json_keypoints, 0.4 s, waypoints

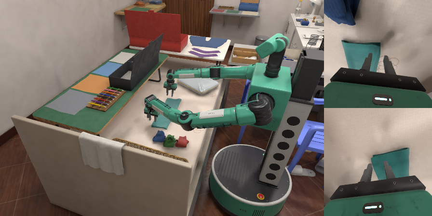R 794 -332 61, 5 -6 -100, -100 -3 -5, 35. L 781 61 59, 5 -21 -98, 100 4 4, 35. Base. Camera 160 1330 1150, 32 -75 -57, -92 -39 0
{"right": {"points": [788.5, -325.6, 180.9, 822.1, -331.4, 62.6, 766.8, -333.1, 59.9]}, "left": {"points": [774.6, 86.0, 176.4, 807.8, 61.8, 60.4, 753.2, 59.7, 58.1]}, "base": [0.0, 0.0, 0.000]}

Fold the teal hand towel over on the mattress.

{"right": {"points": [782.8, -331.8, 187.7, 816.7, -338.9, 68.9, 757.5, -327.5, 66.7]}, "left": {"points": [761.9, 92.1, 199.1, 793.8, 71.5, 82.0, 739.2, 69.4, 80.3]}}
